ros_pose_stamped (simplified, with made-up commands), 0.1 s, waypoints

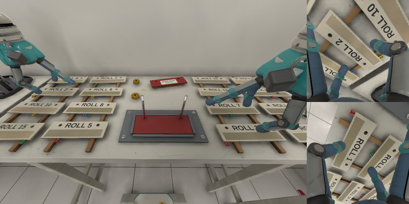R 304 -218 65, 0 0 -100, 96 -27 0, 57, tips 0 -36 123, 94 0 110, 0 35 123, -94 0 110. L 449 356 46, 0 0 -100, -100 0 0, 56, tips 0 35 123, 90 0 114, 0 -35 123, -90 0 114. Base. Head 0 43. Camera 159 0 233, 73 0 -68, 0 -100 0
right_pose: {position: {x: 0.3036, y: -0.2185, z: 0.0647}, orientation: {x: -0.797, y: -0.605, z: 0.000, w: 0.001}}
right_gripper: {position: 0.0572}
right_thumb: {thumb_x: 0.0000, thumb_y: -0.0356, thumb_z: 0.1228}
right_index: {index_x: 0.0945, index_y: 0.0000, index_z: 0.1102}
right_middle: {middle_x: 0.0000, middle_y: 0.0350, middle_z: 0.1232}
right_ring: {ring_x: -0.0945, ring_y: 0.0000, ring_z: 0.1101}
left_pose: {position: {x: 0.4495, y: 0.3559, z: 0.0458}, orientation: {x: -0.706, y: 0.708, z: -0.001, w: 0.001}}
left_gripper: {position: 0.0564}
left_thumb: {thumb_x: 0.0000, thumb_y: 0.0351, thumb_z: 0.1232}
left_index: {index_x: 0.0901, index_y: 0.0000, index_z: 0.1138}
left_middle: {middle_x: 0.0000, middle_y: -0.0348, middle_z: 0.1229}
left_ring: {ring_x: -0.0901, ring_y: 0.0000, ring_z: 0.1138}
base: {forward: 0.0000, left: 0.0000, turn_left: 0.000}
head: {pan: 0.000, tilt: 0.749}

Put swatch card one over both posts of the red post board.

right_pose: {position: {x: 0.2953, y: -0.2234, z: 0.0545}, orientation: {x: -0.720, y: -0.694, z: 0.001, w: 0.002}}
right_gripper: {position: 0.0578}
right_thumb: {thumb_x: 0.0000, thumb_y: -0.0355, thumb_z: 0.1228}
right_index: {index_x: 0.0954, index_y: 0.0000, index_z: 0.1084}
right_middle: {middle_x: 0.0000, middle_y: 0.0354, middle_z: 0.1232}
right_ring: {ring_x: -0.0954, ring_y: 0.0000, ring_z: 0.1084}
left_pose: {position: {x: 0.4495, y: 0.3560, z: 0.0455}, orientation: {x: -0.706, y: 0.708, z: -0.001, w: 0.001}}
left_gripper: {position: 0.0570}
left_thumb: {thumb_x: 0.0000, thumb_y: 0.0349, thumb_z: 0.1232}
left_index: {index_x: 0.0939, index_y: 0.0000, index_z: 0.1103}
left_middle: {middle_x: 0.0000, middle_y: -0.0354, middle_z: 0.1236}
left_ring: {ring_x: -0.0939, ring_y: 0.0000, ring_z: 0.1103}
base: {forward: 0.0007, left: 0.0000, turn_left: 0.000}
head: {pan: 0.013, tilt: 0.748}
